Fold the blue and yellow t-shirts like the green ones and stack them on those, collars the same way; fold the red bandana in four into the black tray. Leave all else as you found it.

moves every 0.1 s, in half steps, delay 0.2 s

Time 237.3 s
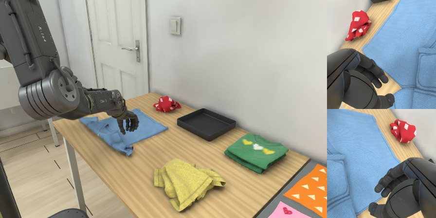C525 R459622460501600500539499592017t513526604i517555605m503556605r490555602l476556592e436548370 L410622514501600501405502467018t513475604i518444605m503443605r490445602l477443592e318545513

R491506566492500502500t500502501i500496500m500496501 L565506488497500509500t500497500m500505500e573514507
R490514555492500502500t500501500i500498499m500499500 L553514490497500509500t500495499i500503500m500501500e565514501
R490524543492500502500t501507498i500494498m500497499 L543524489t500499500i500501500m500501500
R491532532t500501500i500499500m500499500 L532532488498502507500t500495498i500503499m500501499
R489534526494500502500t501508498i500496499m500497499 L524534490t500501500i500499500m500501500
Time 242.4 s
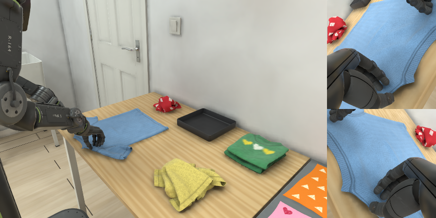C525 R425635451501600503538497592012t512527604i517552605m503551605r490552602l476553592e408551367 L397634481503600501405504469012t513473604i518448605m503448605r490448602l477446592e312551486

R472496469500496500500 L468498472500504500500
R482482470498490501500 L467482483501510502500
R495466470496482501500 L467466495499518503500
R503454468494476502500 L468452506499524504500
R508450470494474502500 L471450509497526505500
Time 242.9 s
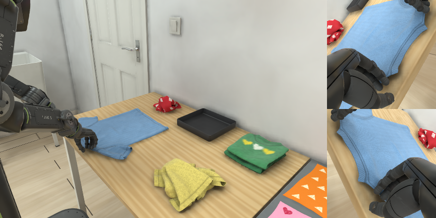C525 R420633445501600502535497594012t512527604i517552605m503551605r490552602l476553592e404548362 L390633476503600501404503473012t513473604i518448605m503448605r490448602l477446592e307548483

R506462477496480501500 L480462508497520505500
L487478504
L492492500499506503500
hold
hold
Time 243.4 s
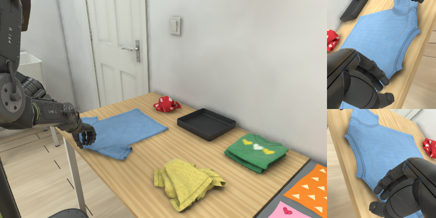C525 R421626440501600500522500598012t512527604i517552605m503551605r490552602l476553592e416544354 L386626477500600500401500486012t513473604i518448605m503448605r490448602l477446592e302543495

hold
hold
hold
L503500501
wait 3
R510478532500490500500 L493484517500510500500t500501500i500499500m500499500r500499500l500499500
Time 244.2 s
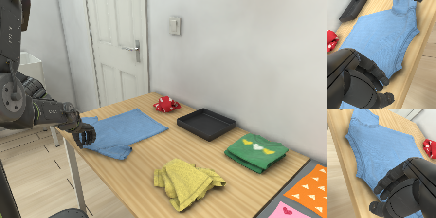C525 R421626440500600500522500598012t512527604i517552605m503551605r490552602l476553592e417543353 L385626477500600500401500486012t513473604i518448605m503448605r490448602l477446592e302543496

R519458567500480500500 L485466532500520500500t500502500i500498500m500498500r500497500l500497500
R527442594500472500500 L479452546500528500500
R531436606498468501500 L478446551500532500500t500503500i500497500m500497500r500497500l500497500
R532434609498468501500 L476444551500534500500
R532432609501466502500 L474444552500534500500t500503500i500497500m500497500r500498500l500498500
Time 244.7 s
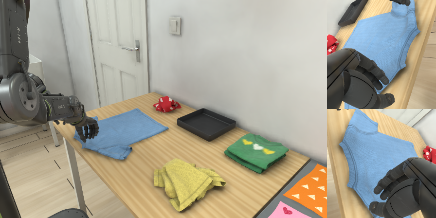C525 R423621447501600500514500599012t512527604i517552605m503551605r490552602l476553592e424545358 L384622481500600500400500494015t513475605i518447605m503447605r490446602l477444592e301540504

R529430608501466502500 L474444552500534500500
R529430608501466502500 L474444550498534501500t500502500i500498500m500498500r500498500l500498500
R528432611500468500500 L474442552498532501500r500498500l500498500
R524436612500468500500t500498500i500502500m500502500r500502500l501502500 L474442552498532501500t500502500i500498500m500498500r500497500l500497500
R518442614500468500500 L474442552500532500500t500502500m500498500
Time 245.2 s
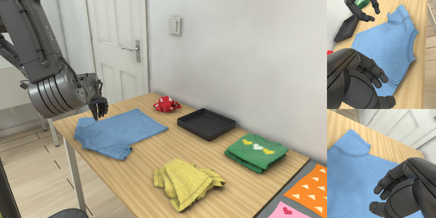C525 R429608469501600499492501600012t512527604i517552605m503551605r490552602l476553592e442548374 L379611491500600501402500517022t513478605i518443605m503443605r490443602l477442592e300526523

R513448615501470502500t500497500i500502500m500503500r500502500l500503500 L474444550500534500500t500503500i500498500m500497500r500498500l500498500
R506452615501470502500t500497500i500502500m500503500r500502500l500503500 L474444550500534500500i500498500l500498500
R503456616503472501500t500497500i500502500m500503500r500502500l500503500 L474444550500534500500t500503500i500497500m500498500r500498500l500498500
R499460618502472499500t500496500i500503500m500504500r500503500l500504500 L472442551500532500500m500498500
R497460620502472499500 L474442552500532500500t500503500i500497500m500498500r500497500l500498500
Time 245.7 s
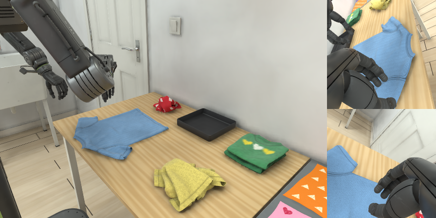C525 R433598492500600499472501596017t512525604i517554605m503554605r490555602l477556592e452547397 L375600502500600500408500539027t512481604i518441605m503440605r490440602l477438592e302509537

R497460620502472499500t500496500i500504500m500504500r500504500l500504500 L474442552500532500500m500498500
R497460618502472499500m500502500l500502500 L479446546500530500500i500499500
R497460618502472499500t500496500i500504500m500504500r500504500l500504500 L484458530497522499500
R497462612502474499500
R498472580502482499500m500502500
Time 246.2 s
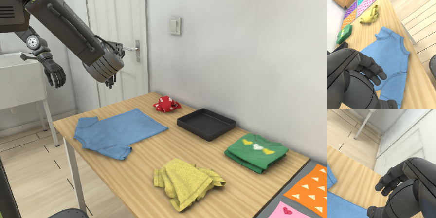C525 R434591516500600499453501589027t512520604i518559605m503559605r490559602l477561592e454541423 L369589513500600501419499558034t512484604i518437605m503437605r490437602l477436592e301493542

R499482544
R500492515502496499500
hold
hold
R499498498
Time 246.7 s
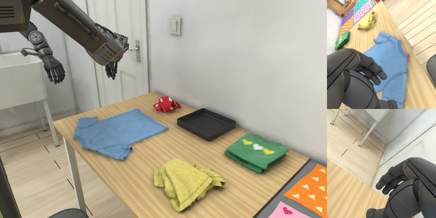C525 R433586531500600499443501582032t512517604i518561605m503562605r490562602l477564592e451534439 L368586515500600500422501563034t512484604i518437605m503437605r490437602l477436592e300490542

hold
hold
hold
R501498496 L500498494
hold
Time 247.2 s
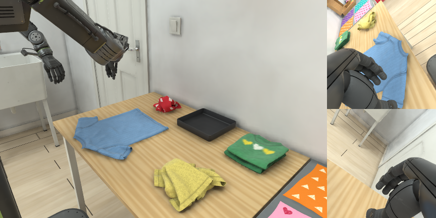C525 R434586531501600500443500582032t512517604i518561605m503562605r490562602l477564592e451534439 L368586515500600500422501563034t512484604i518437605m503437605r490437602l477436592e300490542

L500498494
R501498496
L501498496
hold
hold
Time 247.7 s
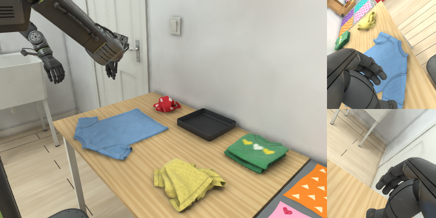C525 R434586531501600500443500582032t512517604i518561605m503562605r490562602l477564592e451534439 L368586515500600500422501563034t512484604i518437605m503437605r490437602l477436592e300490542

hold
B502496500
B508485500
B515473500
B518467500
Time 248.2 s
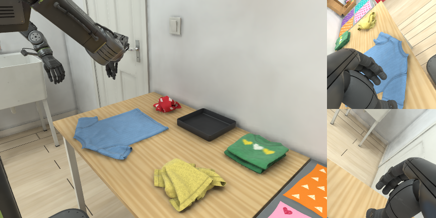C525 R434586530501600500443501582032t512517604i518561605m503562605r490562602l477564592e452534439 L369586514501600500422501563034t512484604i518437605m503437605r490437602l477436592e301490541

B516471500
B509483500
B508494501
B516499504
B528498508
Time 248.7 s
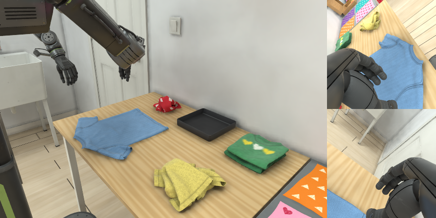C525 R452586524499600500443499582032t512517604i518561605m503562605r490562602l477564592e466534433 L386585507499600500422499563034t512484604i518437605m503437605r490437602l477436592e315490536

B535497510
B533496509
B524497506
hold
hold
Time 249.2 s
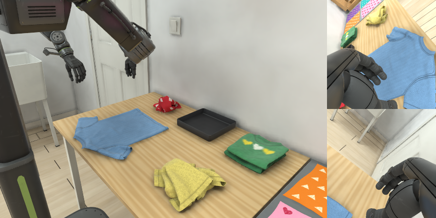C525 R459587536500600500441500581032t512517604i518561605m503562605r490562602l477564592e477534444 L395586518500600499420500561034t512484604i518437605m503437605r490437602l477436592e323491542

hold
hold
hold
hold
hold
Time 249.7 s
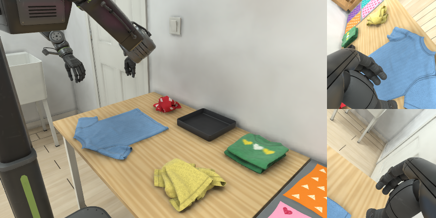C525 R457585536501600500440500580032t512517604i518561605m503562605r490562602l477564592e479534445 L392585517501600500420501560034t512484604i518437605m503437605r490437602l477436592e325490543

hold
hold
hold
hold
hold
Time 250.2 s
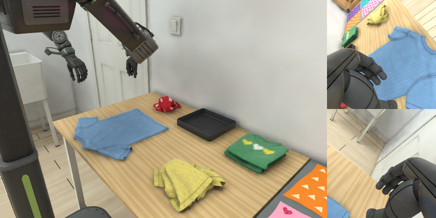C525 R459586536501600500441500580032t512517604i518561605m503562605r490562602l477564592e479534445 L394586518501600500420501560034t512484604i518437605m503437605r490437602l477436592e325490543

hold
hold
R499500496 L499500496
R499506496e499508503 L499508496e500510500
R499520496e499520503 L499520496e500522500
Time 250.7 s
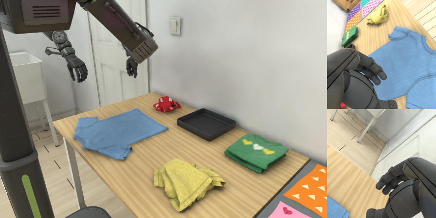C525 R459586536500600500441500580032t512517604i518561605m503562605r490562602l477564592e479534445 L394586518500600500420501560034t512484604i518437605m503437605r490437602l477436592e325490543

R499536498e499536503 L501536497e500538500
R501552497e497548503 L501550497e503552501
R501564497e495556504 L501566496e505562503
R499564496e496558501 L499564496e505562503
R499560496e497558503 L499562496e503560501
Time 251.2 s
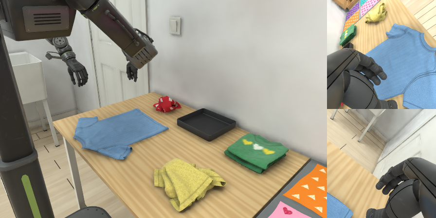C525 R459592536500600500441500580032t512517604i518561605m503562605r490562602l477564592e479539445 L394592518500600500420501560034t512484604i518437605m503437605r490437602l477436592e325495543

R499556496e499556503 L499556498e500558500
R499556498e499556503 L501556497e500558500
R499556498e499556503 L501556497e500558500
R499556498e499556503 L501556497e501558502
R499554498e499556503 L499556496e500558500
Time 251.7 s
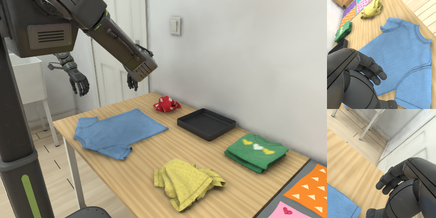C525 R459604536500600500441500580032t512517604i518561605m503562605r490562602l477564592e478550445 L394604518500600500420501560034t512484604i518437605m503437605r490437602l477436592e326507543

R501556496e499556503 L499556496e500558500
R501554496e499556503 L499554496e500556500
R501554496e499556503 L501554497e501556502
R499554498e499556503 L501554497e501556502
R499550498e501556502 L501550497e500556500
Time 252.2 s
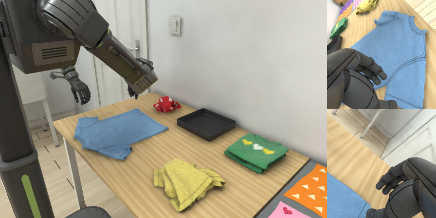C525 R459615536501600500441500580032t512517604i518561605m503562605r490562602l477564592e478561445 L394615518500600500420501560034t512484604i518437605m503437605r490437602l477436592e326518543

R499542498e504554501 L501542496e495550497
R499528498e504540501 L499528496
Re503522501
hold
L501502497
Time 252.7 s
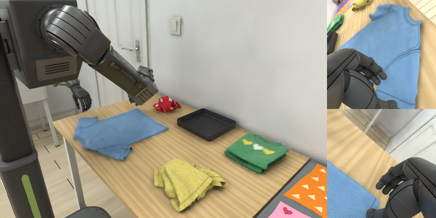C525 R459624536501600500441500580032t512517604i518561605m503562605r490562602l477564592e479572445 L394624518500600500420500561034t512484604i518437605m503437605r490437602l477436592e325528543

hold
hold
hold
R499512503499500498500 L501512496
R496524508497500499500e489490520 L500524494499502498500
R495534512495500497500e486482529 L500534494
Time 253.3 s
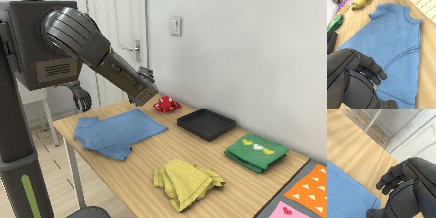C525 R459625536501600500441500580032t512517604i518561605m503562605r490562602l477564592e479573445 L394624518500600500420501560034t512484604i518437605m503437605r490437602l477436592e325529543

R494536514495498497500e488476535 L500538494497502497500
R496538514495498497500e484474536 L500540494
R496536514497500497500e480476538 L500540494499502496500
R499530509e484480530 L501532496
R499522504e489486520 L501524496
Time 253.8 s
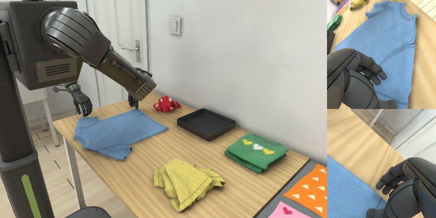C525 R458631539502600497440504580032t512517604i518561605m503562605r490562602l477564592e477570451 L394631517502600498421503561034t512484604i518437605m503437605r490437602l477436592e327533544

R500516500499500498500e494490514 L501516497
R499512498e495492510 L501512496500500500500
R499510496e495494510 L501512497
R499510496e496494508 L499510498
L499508498
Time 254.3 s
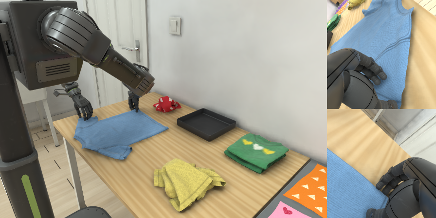C525 R458636540503600496440505580032t512517604i518561605m503562605r490562602l477564592e475567455 L394636517503600498421504562034t512484604i518437605m503437605r490437602l477436592e329537545

hold
hold
hold
R501502497t501502500i500499500m500498500r500499500l500498500 L503502495t500499500i500502500m500502500r500502500l500501500
R503502495t501508499i500496499r500495500l500494500 L505502494t501493499i500503500r500506500l500505500
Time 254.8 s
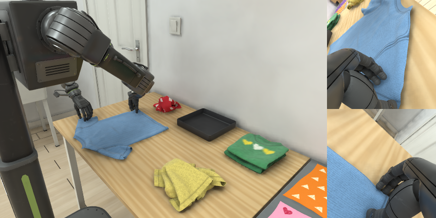C525 R458637540503600496440505580032t512517604i517561605m503562605r490562602l477564592e475566455 L394637517503600498421503562033t512483604i518437605m503437605r490437602l477436592e330538545

R504502492t502516496i500492498m500496499e506494500 Lt502484497i500508499m500504499
Rt502522493i500488497m500495498r500495500l500495500e511492501 L506502492t502477494i500511498m500506499
R506500492t502518494i500490498m500495499r500497500 L508502491t502480494i500510497m500506498r500503500l500503500
R504500492i500493499m500496500r500497500l500497500 L506500492t501487496i500509498m500506499r500504500l500504500
R503498491t500506499i500495499m500496500r500497500l500497500 L504498492m500505499r500505500l500505500
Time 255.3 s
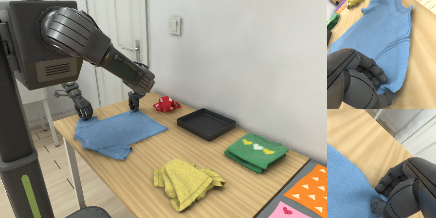C525 R458637540503600496440505580013t514531601i517554604m503558604r490557602l477558592e476566455 L395637517503600498421503562016t514471602i518444604m503441604r490442602l477440592e330538545

Rt500506499i500494499m500496500r500496500l500496500 L505498494t500495499i499506499m500504500l500504500
R502498493t500507498i500493498m500496499r500496500l500496500 L505498494t500494498i499506498m500504499r500504500l500504500
R504500492t500507497i499492498m501496499r500496500 L506498494t501493498i499507498m500504500r500503500l500503500
R504500492t500508497i499491498m501495499r500497500l500497500 L506500494i500508498r500503500l500503500
R504500492 L506500494t501492497m501503500l500503500
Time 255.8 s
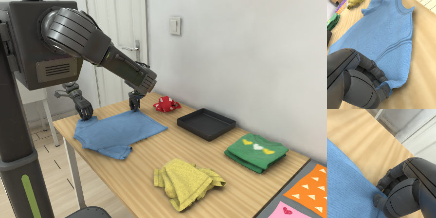C525 R459637539503600496440505580001t514538600i518551604m503553604r490551602l477553592e478565454 L396637516503600498421504562000t514461600i517449604m503448603r490448602l477447592e331539545

R504500492t501509496i500490497r500498500l500498500 L506500494i500509497m501503499r500502500
R504500492t501510496m500496499r500498500l500498500 L504500492t501491496i500510497m500504499r500502500l500502500
R503502491i500489497m500495499 L504500492r500502500
R503502491 L504500492r500502500l500501500
R503502491t500511495i499489496r500498500l500498500 L506500494t501490496i499510497m500503499l500502500
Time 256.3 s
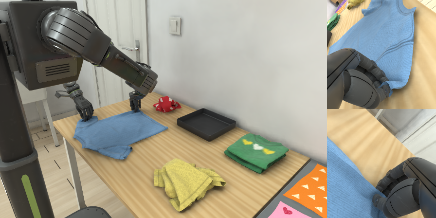C525 R460637538503600496440505580001t515538601i518551605m504551604r490548602l476550592e478566454 L397637515503600498421504562000t514461601i518450604m503451604r490452602l477450592e331539545

Rt500512495i499488496m500495498 L506500494t501489495r500502500
R504502492m500495498r500498500 L505500494i499510496m501503499
L503498495i499511496
R503496495t501513494m500495498l501499500 L503490495
R502492493r500499500 L504482492m500503499
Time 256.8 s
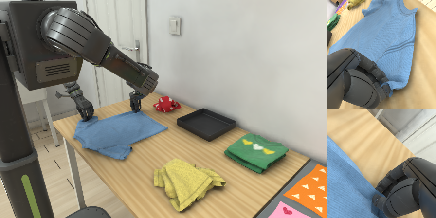C525 R460637537503600496440505580000t514538601i517550605m504550605r490546602l476547592e479566453 L398637515503600498421504562000t514462601i518450605m504452604r490454602l477452592e332540545

R502486493i500487495m500495498 L506474492l500501500
R502482493 L506468492t501488495
R503478495 L506466492m500503499
R503478495l500499500 L505468490r500501500
L504478492i500512496m500504499
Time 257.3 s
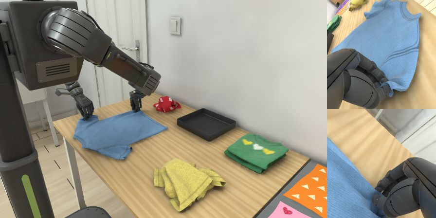C525 R460635537503600496440505580000t515537602i518550605m503549604r490545602l477547592e481566452 L398633514503600498421503562000t514461601i517450605m504452604r490455602l477453592e331538545

Ll500501500
Lt501488494r500501500
Lt501487494i499513495m500505498
L501498496
hold
Rt500514494 Lr500501500
L501496496l500501500
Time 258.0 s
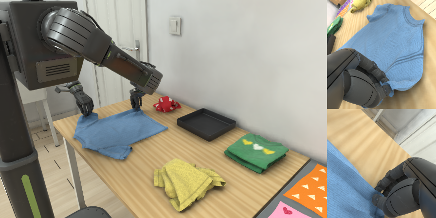C525 R461633536503600496440505580000t515538602i518550605m503548604r490544602l477546592e483565451 L399630513503600498421504562000t514461601i518450605m503453604r490456602l477454592e330536545

R501496496503500503500m501496498 L505486490503502503500
R503494495508500506500m501495499r500499500 L511474482506504505500
R504492492511498507500i499486495 L516466476506504506500
R506492492511498509500m500495498 L520462475509504508500
R504492492511498509500l500499500 L520460475509504508500
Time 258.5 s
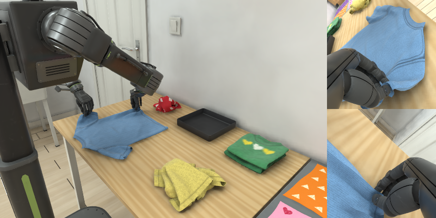C525 R461632536502600498440503580000t515538602i518550606m504548605r490544602l477546592e483565450 L400627512501600499422502563000t514461602i517450605m503453604r490457602l477455592e329536545

R502492493511500509500m500495498r500499500 L520460475509504508500
R504494492511500509500t500515493 L519460473509506508500
R504494492511500509500 L520464471509506508500
R506494492513498509500 L525466465509506508500
R507494489514500510500i499485494 L527472460509508508500
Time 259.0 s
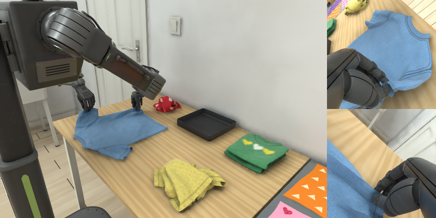C525 R461631536496600505440494580000t515538602i518550606m503548605r490543602l477545592e485567446 L403621508497600504424495565000t514461602i517450605m503453604r490457602l477455592e330536546

R507494487514500510500 L533474456511508509500
R507494487514500510500 L534478454511508509500
R507496487514500510500 L535480451511508509500e565550515
R507496487514500510500 L535484451511508509500e573552513
R509498487514500510500 L535490451511508509500e581554511
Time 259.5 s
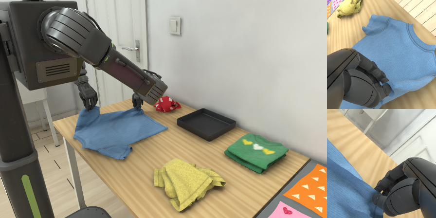C525 R463630534489598514440482578000t515538602i518550606m503548605r490543602l477545592e487570441 L409615500491599512428485568000t514461602i517450605m503453604r490457602l477455592e337542548

R510498486511500509500 L533496452509510510500
R509500487511500509500 L533502452509510510500
R509500487511500507500 L534506454509510510500
R509502487511500507500 L532512455509510510500
R509502487511500507500 L532514455509510510500
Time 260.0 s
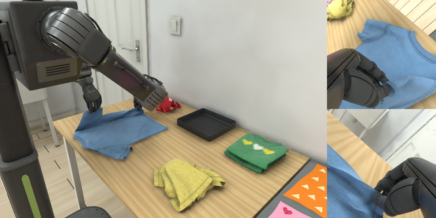C525 R464630532483596522442472576000t515538602i518551606m503548605r490543602l477545592e487573436 L415614491485597519434476571000t514461602i517450605m503453604r490457602l477455592e352553549

R507504487509500508500 L528518456507510510500e586538488
R507502487509500508500 L529520458507510510500e589524491
R507504487506500506500 L528524462507510508500e592512492
R507504489508500506500 L526526463507508508500e590506493
R507506489508500506500 L523530466507508508500e587502492
